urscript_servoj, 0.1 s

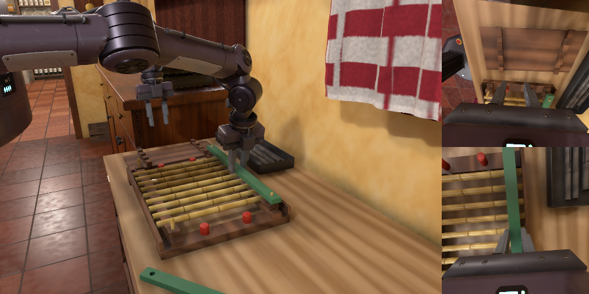R joints 93 -7 -118 39 -62 33 44, 612 43 74, -4 24 -97, 98 18 1, 23. L joints 113 74 -114 114 -77 12 50, 428 305 143, 4 -19 -98, 99 17 1, 36. Torso joints 629. Base. Camera 385 -742 430, 21 91 -35, 97 -24 -3
servoj([1.6167, -0.1152, -2.0586, 0.6876, -1.0832, 0.5843, 0.7675]) # right
rq_move(202) # right
servoj([1.9755, 1.2845, -1.9912, 1.9882, -1.3397, 0.2090, 0.8767]) # left
rq_move(172) # left
set_torso([0.629])
set_base([0.000, 0.000, 0.0000])

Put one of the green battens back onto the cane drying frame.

servoj([1.6022, -0.1223, -2.0653, 0.6727, -1.0743, 0.5836, 0.7642]) # right
rq_move(169) # right
set_base([0.000, 0.000, 0.0001])
